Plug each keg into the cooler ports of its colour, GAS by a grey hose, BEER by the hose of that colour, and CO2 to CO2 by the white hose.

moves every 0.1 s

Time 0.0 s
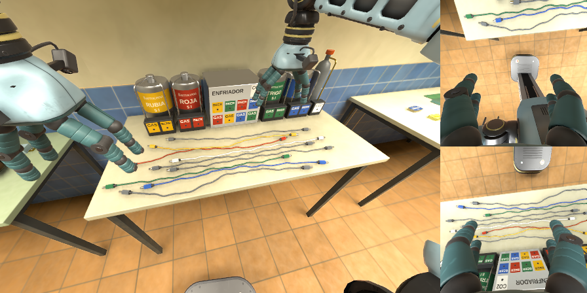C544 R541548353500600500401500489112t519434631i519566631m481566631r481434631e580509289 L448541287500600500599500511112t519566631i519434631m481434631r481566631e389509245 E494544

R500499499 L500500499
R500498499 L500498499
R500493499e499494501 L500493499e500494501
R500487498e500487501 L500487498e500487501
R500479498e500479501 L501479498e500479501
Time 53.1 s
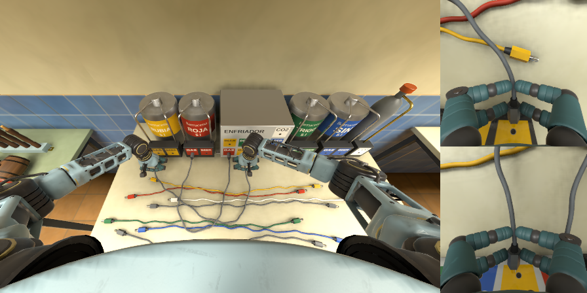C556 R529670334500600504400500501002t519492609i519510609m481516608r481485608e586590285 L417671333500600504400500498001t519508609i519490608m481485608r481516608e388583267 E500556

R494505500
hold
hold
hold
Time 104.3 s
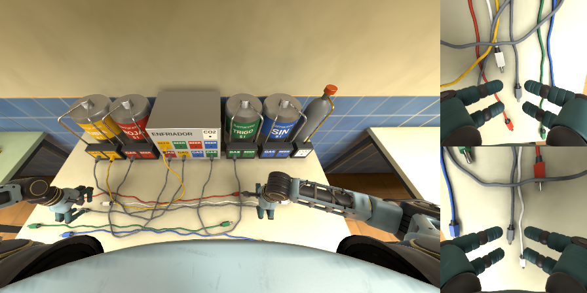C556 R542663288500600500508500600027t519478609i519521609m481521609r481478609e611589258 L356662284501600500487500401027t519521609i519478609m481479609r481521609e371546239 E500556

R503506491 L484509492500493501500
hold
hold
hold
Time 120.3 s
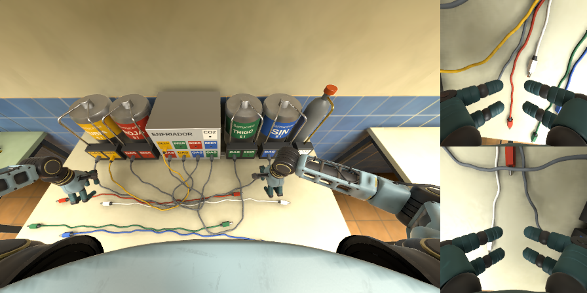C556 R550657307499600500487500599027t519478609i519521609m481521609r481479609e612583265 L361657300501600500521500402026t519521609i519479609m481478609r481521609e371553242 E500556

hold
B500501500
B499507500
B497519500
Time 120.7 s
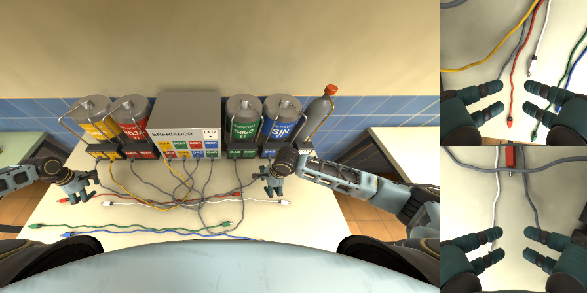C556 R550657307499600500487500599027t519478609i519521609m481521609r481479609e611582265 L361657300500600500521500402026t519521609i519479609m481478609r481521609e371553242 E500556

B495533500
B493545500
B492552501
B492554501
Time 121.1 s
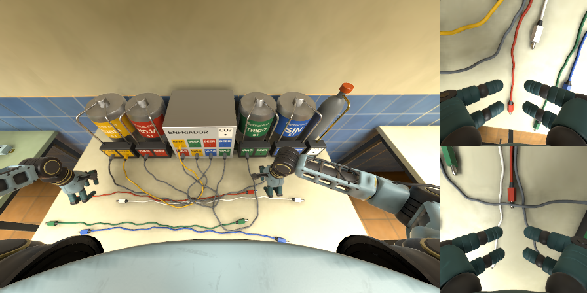C556 R550657307499600500486500599027t519478609i519521609m481521609r481479609e614583265 L361657300501600500521500402026t519521609i519479609m481478609r481521609e374553243 E500556

B493551500
B494543500
B495532500
B497519500
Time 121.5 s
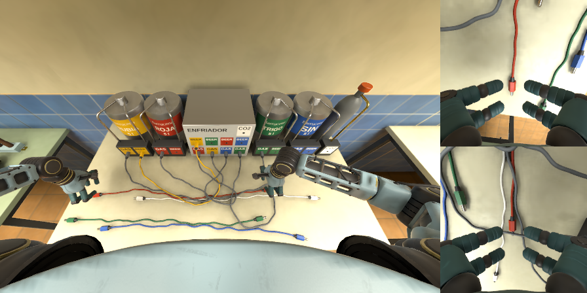C556 R552657307500600500486500599027t519478609i519521609m481521609r481479609e615582265 L363658301501600500521500402026t519521609i519479609m481478609r481521609e374553243 E500556

hold
hold
hold
hold
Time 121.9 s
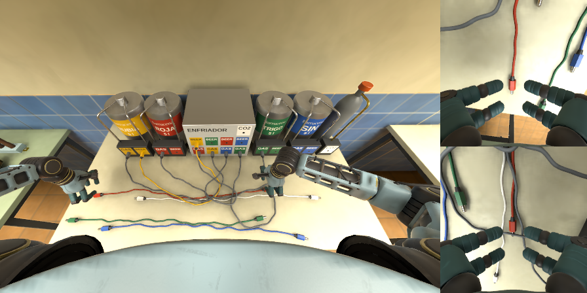C556 R550657307499600500487500599027t519478609i519521609m481521609r481479609e611582264 L361657300500600500521500402026t519521609i519479609m481478609r481521609e370553242 E500556

hold
hold
hold
hold
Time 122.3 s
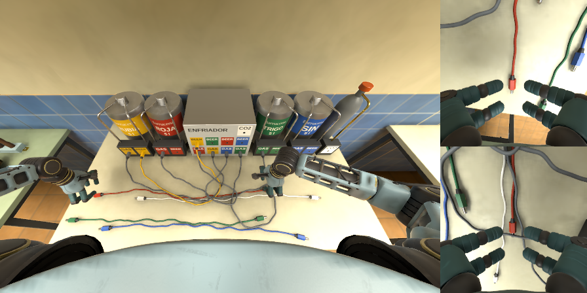C556 R551657307499600500487500599027t519478609i519521609m481521609r481479609e612583265 L361657300501600500521500402026t519521609i519479609m481478609r481521609e372553242 E500556

hold
R503509499500500503500 L501507499
R503518498499500506500 L500517499500501500500
R504529498499500510500 L500530499500502501500
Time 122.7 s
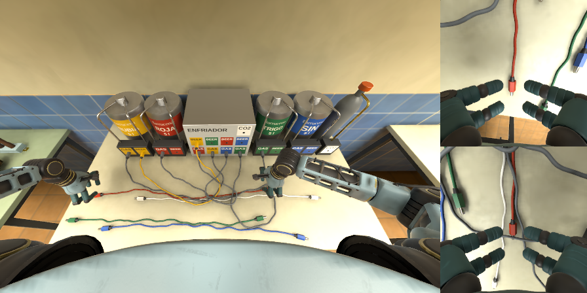C556 R551659307497600500487500599027t519478609i519521609m481521609r481479609e612583264 L361660300501600500521500402026t519521609i519479609m481478609r481521609e371554243 E500556

R505536498498500512500 L500537500500503501500
R507540498499500512500 L500541500
R508540499499500510500 L500540499500502501500
R508533499 L500533499
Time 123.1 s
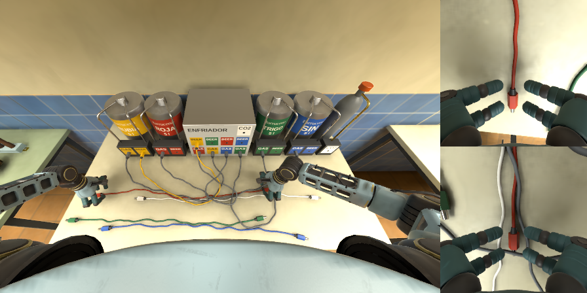C556 R552674307482598497486500599027t519478609i519521609m481521609r481479609e612585261 L361675300500600500517500402026t519521609i519479609m481478609r481521609e374565247 E500556

R508524499500500503500 L501524498
R509512500 L500515499
R513505500 L500510499
R519502501
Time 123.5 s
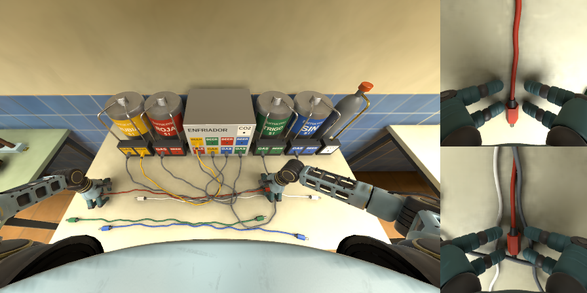C556 R555678307481598497486500599027t519478609i519521609m481521609r481480608e611586261 L361680301500600500517500401026t519521609i519479609m481479609r481521609e376570249 E500556

R523502501r500498502
R522502502500500497500
R519502501501501493500r500496503
R515503500502501489500r500494503
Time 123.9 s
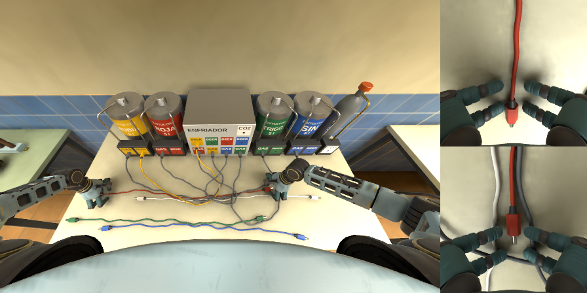C556 R562679309485599498486500599027t519478609i519521609m481522610r481483607e612585260 L360680301500600500517500401025t519521609i519479609m481479609r481521609e375571249 E500556

R512503498502501487500r500493504 Lt500500501m500500501
R508503498502501488500m500499499r500493504 Lr500501501
R505502498501501490500r500493504
R498501499m500499499
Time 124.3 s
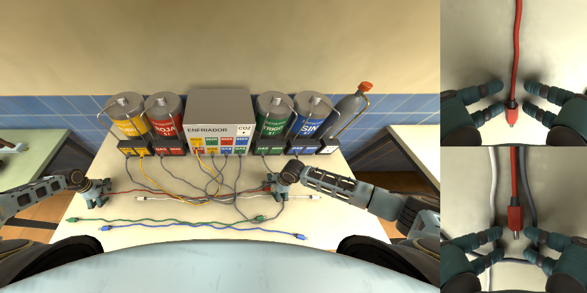C556 R565680309499600500487500599027t519478609i519521609m481522609r481478609e611586261 L360680301500600500517500401025t519521609i519479609m481479609r481521609e375571249 E500556

R492500499r500497502 Lt500501501
R486500498m500499500 Li500500501
R480500497m500499500
R476500497 Lr500501501
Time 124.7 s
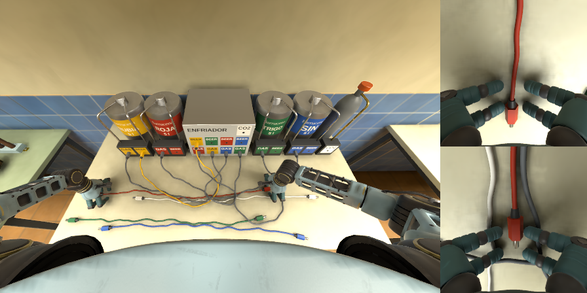C556 R560680308500600500487500599027t519478609i519521609m481520609r481477610e609588262 L360680301500600500517500401025t519521609i519479609m481479609r481521609e375571249 E500556

R475500497r500499501
R475500497m500501500r500500501
R477500497e491507507 Lt500501502i500499502
R481500497r500501501
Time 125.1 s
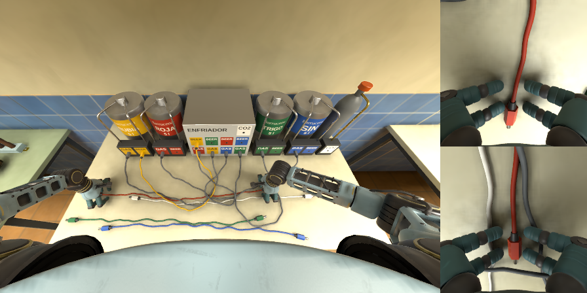C556 R552680307500600500487500599026t519478609i519521609m481521609r481477610e606591264 L360680301500600500517500401025t519521609i519479609m481479609r481521609e375571249 E500556

R486500498
R492503498 Lm500499501r500501501
R496505499 L501503499
R499505499
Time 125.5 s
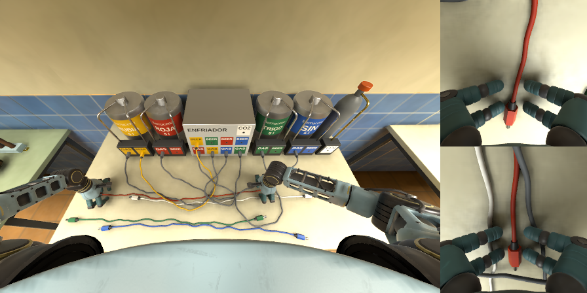C556 R550680307500600500487500599026t519479609i519521609m481521609r481479609e604592265 L360680301500600500517500401025t519521609i519479609m481479609r481521609e375571249 E500556

Rr500500501 Lm500499501
Ri500500501m500500501
Rt500500501r500499502 Li500498501
hold
Lr500500501
R499502500 L501501500
R499500500 L501499500t500502501
R497499500500499500500m500500501 L500499499500505500500
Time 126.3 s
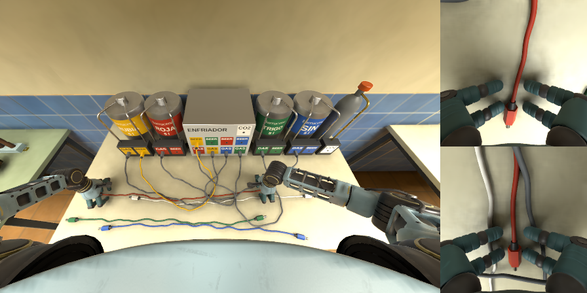C556 R550680307500600500487500599026t519479609i519521609m481521609r481479609e604592265 L360680301500600500517500401026t519521610i519478610m481479610r481521610e375570249 E500556

R495500500500498500500i500501501r500499502 L498499499500510500500
R495502500 L497499498500512500500
R497505499 L497500498500511500500
R499505499 L498502498500507500500i500501500m500500499r500500499
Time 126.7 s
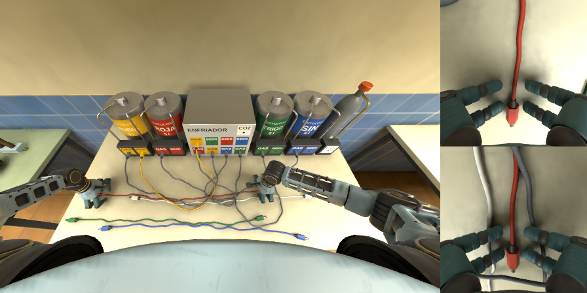C556 R548680307500600500485500599026t519479609i519521609m481521609r481479609e604592265 L360680300500600500504500400028t519522610i519478610m481478610r481521610e375570249 E500556

R500505499r500499501 L500504499t500499499
L500505499
Li500501500
hold
Rm500501500
hold
Rt500505500i500495500m500495500r500504501 Lt500495501i500505501m500505501r500496501
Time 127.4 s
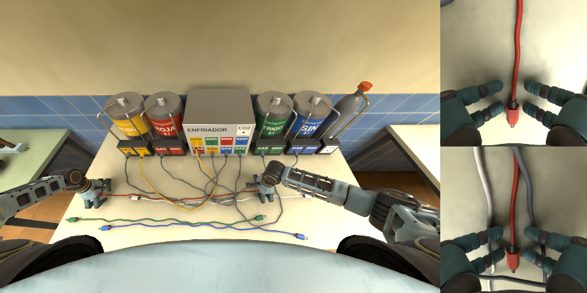C556 R548680308500600500485500599026t519479609i519521609m481521609r481479609e603593266 L359680301500600500502500400026t519521609i519479609m481479609r481521609e375571250 E500556

hold
Rr500505500 Li500505500r500496500
Rt500505501i500496501m500496501r500504501 Lt500495500i500505500m500505500r500495500
Rt500504501i500496501m500500501r500500501 Lt500495500i500505500m500505500r500495500
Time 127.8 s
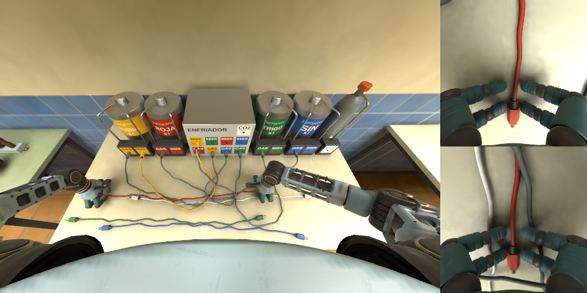C556 R548680307500600500485500599015t519484608i519516608m481516608r481483608e603593266 L359680301500600500502500400015t519516609i519484609m481483609r481517609e375571250 E500556

Rt500504501i500496501m500501501r500499501 Lm500499500r500501500
Rt500505501i500496501 Lt500496501i500504501
Ri500496501 Lt500496501i500504501
Rt500504501i500496501 Lt500496501i500504501m500499501r500501501
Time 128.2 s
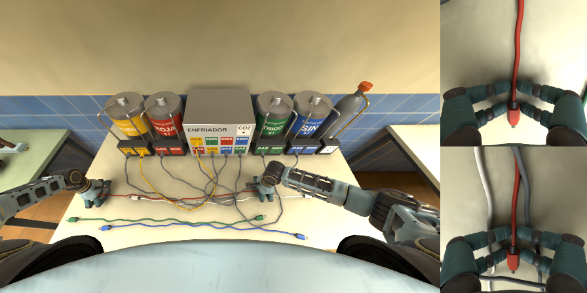C556 R548680307500600500485500599005t519490609i519511609m481516608r481483608e603593266 L359680301500600500502500400005t519510608i519489608m481483608r481517608e375571250 E500556

Rt500505501i500496501 Lt500496501i500504501
Ri500495501 Lt500495501i500505501
Rt500501500i500499500m500499500r500501500 Lt500499500i500501500
Rt500503498i500495497m500495498r500505498 Lt500497498i500505497m500505498r500495498
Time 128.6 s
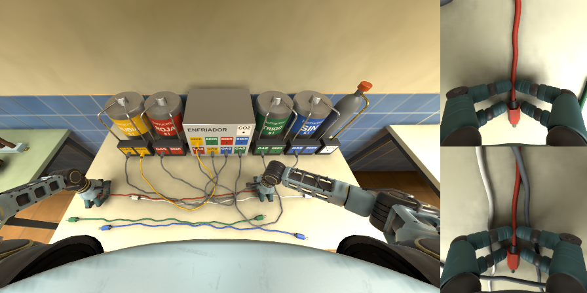C556 R548680308499600500485500599002t519492610i519511610m481517609r481482609e603593266 L359680301500600500502500400002t519508610i519490610m481482609r481518609e375571250 E500556

Rt500505496i500491494m500491495r500509495 Lt500495496i500509494m500509495r500491495
Rt500507495i500489493m500489494r500510494 Lt500493495i500511493m500511494r500489494
Ri500490493
hold
Rm500491495
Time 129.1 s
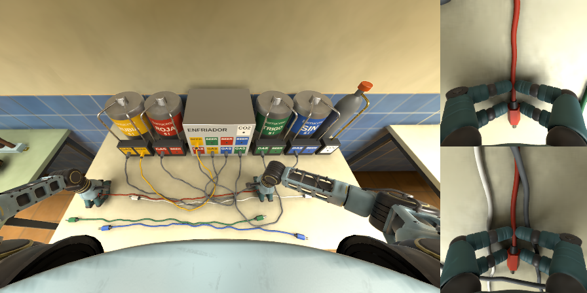C556 R548680307499600500485500599002t519492608i519510608m481515608r481485608e603593266 L359680301500600500502500400001t519508609i519490609m481485608r481515608e375571249 E500556

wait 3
R501502500 L501501500
R499495499 L503493500
R497486500 L506481500
R493472501500498499500 L513465504500504501500i500510493
R489462504500495500500 L521455509500510501500
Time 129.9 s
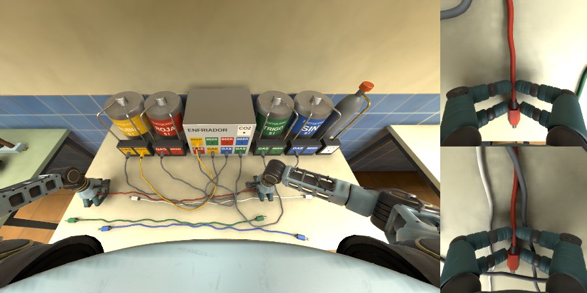C556 R547676307500600500485500599002t519492609i519510609m481515608r481485608e605592265 L361675300500600500502500400001t519508609i519490609m481485608r481515608e374566247 E500556

R484461514500488500500 L531458519500520500500
R480466524500480500500 L538467529500528500500
R479474531501474499500 L543476536500533500500
R480480532501472499500 L544481539501535500500
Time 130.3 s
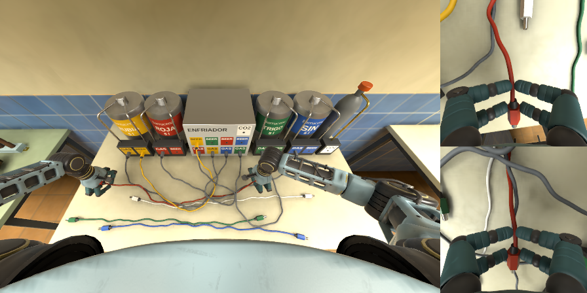C556 R541664314500600500465500594002t519492609i519510609m481515608r481485608e602590272 L373663310499600500473500404001t519508609i519490609m481485608r481515608e373562248 E500556

R482483529501471499500 L546483537501536500500
R483484525501471499500 L549483534501536501500
R483485522501471500500e483492523 L555483530501536501500
R482486520501471500500 L560483527501536501500
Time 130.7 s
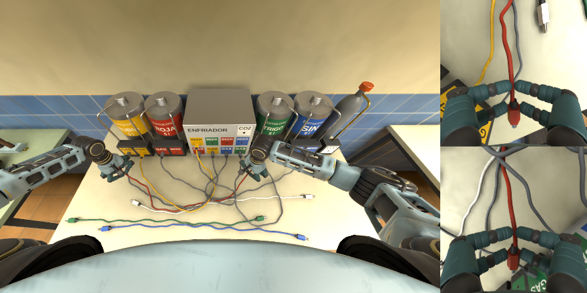C556 R534658323501600502435500576002t519492609i519510609m481515608r481485608e596589280 L389657322499600502435500424001t519508609i519490609m481485608r481515608e376568253 E500556

R480486518501471500500 L566485522501536501500e513515526
R478486516501471500500 L571486519501536500500
R475486513501472500500 L574487515501535500500
R473486511501472499500 L574492513501533500500
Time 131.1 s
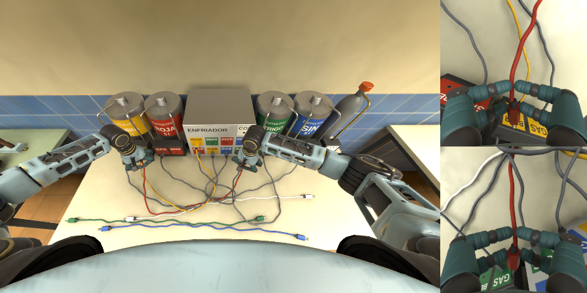C556 R526654329501600503413499549002t519492609i519510609m481515608r481485608e589586286 L412652329499600503409500458001t519508609i519490609m481485608r481515608e381573262 E500556

R471488509501471499500 L570509511501530501500
R469489508501471499500 L563528509501526501500
R468493509501473500500 L549543507500520500500
R469496508501477500500 L535548504500513500500
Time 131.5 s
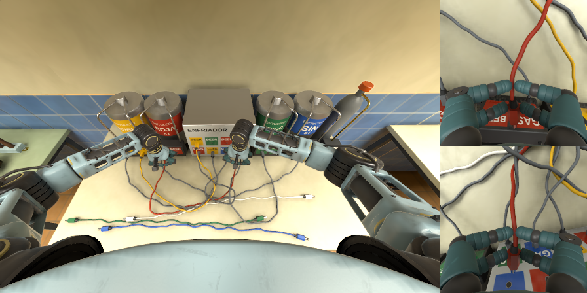C556 R516650333501600504401500517002t519492609i519510609m481515609r481485608e580585292 L434659333499600504400499490001t519508609i519490609m481485608r481515608e391583272 E500556

R473500507501482500500 L522542502501508500500
R478502505501487500500 L514532500501505500500
R486502503 L508519499
Rr500507496
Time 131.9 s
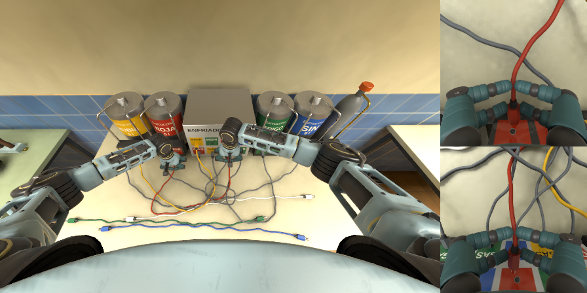C556 R507651335501600505400501499002t519492609i519510609m481516609r481486606e573584295 L441671334499600504400499499001t519508609i519490609m481485608r481515608e398588275 E500556

R499500499m500490493
L500500499
hold
Rr500506498
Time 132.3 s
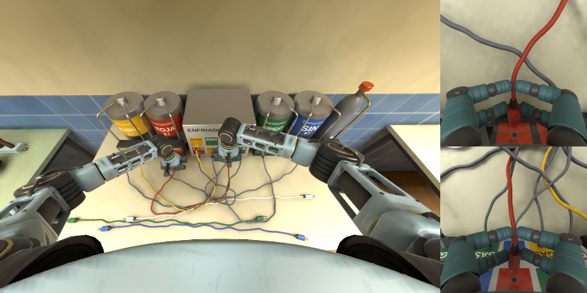C556 R507651335500600505400500499002t519492609i519510609m481516610r481487606e572584295 L441672334499600504400499499001t519508609i519490609m481485608r481515608e398589275 E500556

hold
hold
L499499499
R501500499499499500500
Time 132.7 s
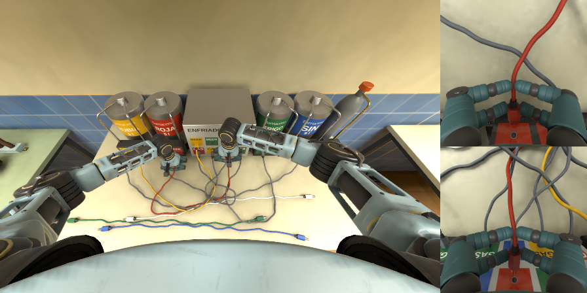C556 R507651335500600505400500499002t519492609i519510609m481516610r481487606e573584295 L441672334499600504400499498001t519508609i519490609m481485608r481515608e398589275 E500556

hold
hold
hold
hold
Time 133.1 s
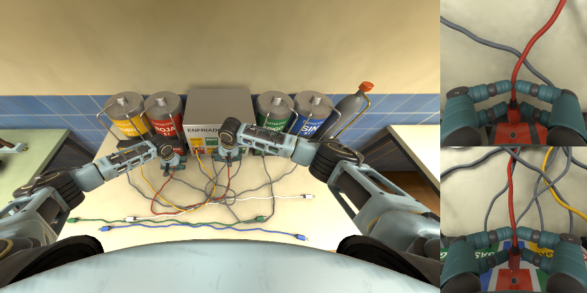C556 R507651335500600504400500498002t519492609i519510609m481516610r481487606e572584295 L441672334499600504400499498001t519508609i519490609m481485608r481515608e398589275 E500556

R501498504500499500500 L501499504
R502497508500498500500 L501498508500501500500
R502497511500497500500 L502498510
R501498510 L501498509500501500500
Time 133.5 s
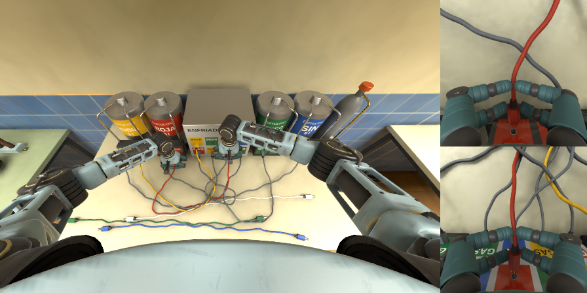C556 R507650338500600504400501496002t519492609i519510609m481516610r481487606e571584296 L441672337499600504400500499001t519508609i519490609m481485608r481515608e400589276 E500556

R501499509 L502498508
R501499508 L500498508
R501499507r500506497 L501499508
R501499508 L500499508
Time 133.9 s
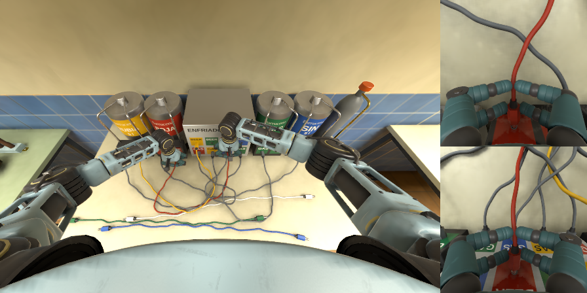C556 R507650341500600504400501495002t519492609i519510609m481516610r481487606e570583296 L441671340500600504400500500001t519508609i519490609m481485608r481515608e401589278 E500556

R500499508 L501499508
R501499509 L500499509
R501499509 L500500510
R501499509 L501501509
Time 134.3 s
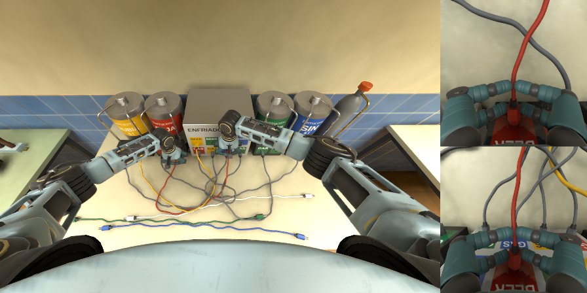C556 R507650345500600504400501495002t519492609i519510609m481516609r481487606e568583298 L441672343500600504400500500001t519508609i519490609m481485608r481515608e403589281 E500556

R500499506
L500499506
R501500505500500500500
hold
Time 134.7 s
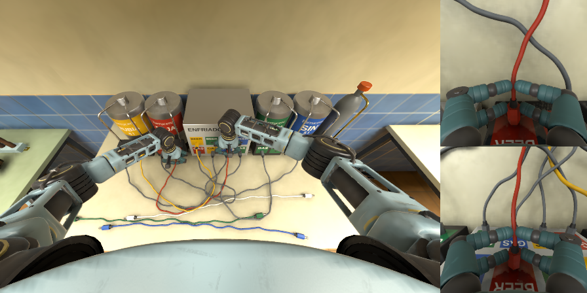C556 R507650346500600504400501495002t519492609i519510609m481516609r481487606e567583299 L441672344499600504400499500001t519508609i519490609m481485608r481515608e404589282 E500556

hold
R501501505t500508494i500488491m500488491r500508495 L501499506500500500500t500492494i500512491m500511493r500489493
R501501506t500512490i500482484m500481484r500515489 L501499507t500488490i500518484m500517486r500483486
R501500508t500514487i500479480m500479480r500518485 L501499509t500486487i500521479m500520482r500480482
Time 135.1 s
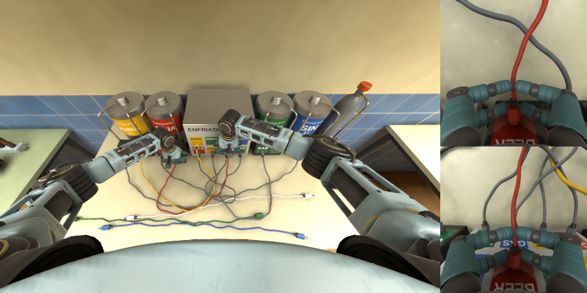C556 R507650346500600505400501495001t519492608i519510609m481515609r481488606e567583299 L441671344499600505400499500001t519508609i519491609m481486608r481515608e404589282 E500556

R501500510i500479479m500479480 L500499511m500520482r500479482
R501500511r500517486 L500498512t500486487
R501500512r500516487 L501500511
R500500510i500479480 L501499510
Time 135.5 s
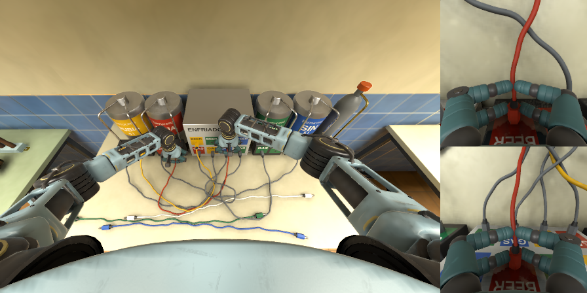C556 R507650348501600505400501495001t519493608i519509608m481515609r481489604e566582300 L441671346499600505400499500000t519508608i519491608m481486608r481515608e405589283 E500556

hold
R500500505 L501500506
R500500502 L501500503
R500499501 L501500502
